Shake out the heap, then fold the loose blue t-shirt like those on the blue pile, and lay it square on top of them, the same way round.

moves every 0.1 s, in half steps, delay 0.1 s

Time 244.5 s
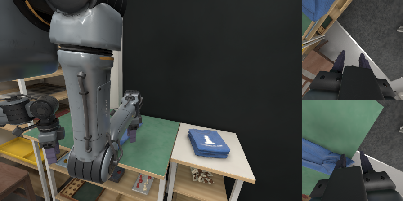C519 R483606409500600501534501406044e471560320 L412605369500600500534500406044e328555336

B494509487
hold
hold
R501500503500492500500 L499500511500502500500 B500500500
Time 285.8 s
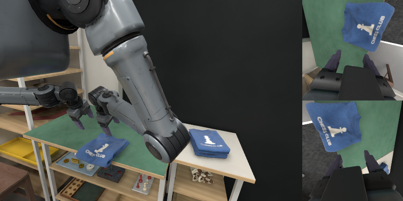C519 R460596417515591540531458585070e515550331 L422596427514591540469542415070e326550389

hold
hold
hold
hold
B492500500
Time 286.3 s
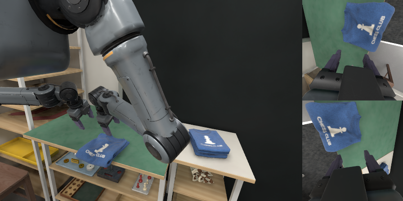C519 R460596417515591540531458585070e515550331 L422596427514591540469542415070e326550388

B477500500
B462500500
B451500500
R497500496 B446500500
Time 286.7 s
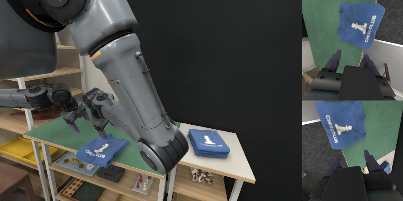C519 R456596405515591540531458585070e513550322 L419596416514591540469542415070e324550379

B447500500
B453500500
B465500499
B480500499
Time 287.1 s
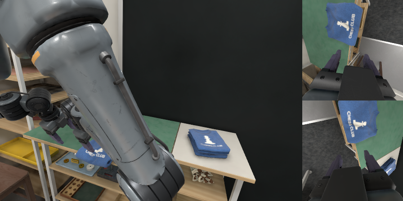C519 R449596383515591540531458585070e506550300 L412596394514591540469542415070e317550357

hold
hold
hold
hold
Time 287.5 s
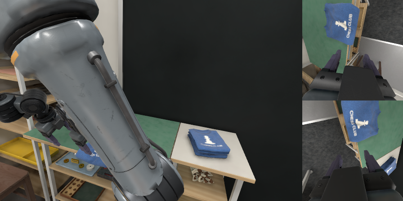C519 R449595381515590540532457585070e504550295 L411595392515590540469543415070e315550353

hold
hold
hold
R494510504508500497500 L500512504508500497500
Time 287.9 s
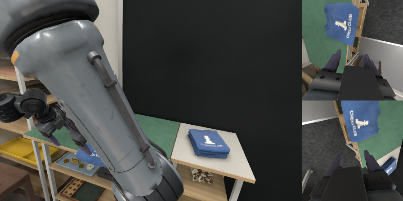C519 R449596381515591540532458585070e504550295 L411596392514591540469542415070e315550353

R490522506516500494505 L499522506514502494504
R495526511517502493500 L498526514517502493500
R493528505516502494500 L497530510517502493500e502456583
R495532502518502495500 L493532510519502493500e518460578
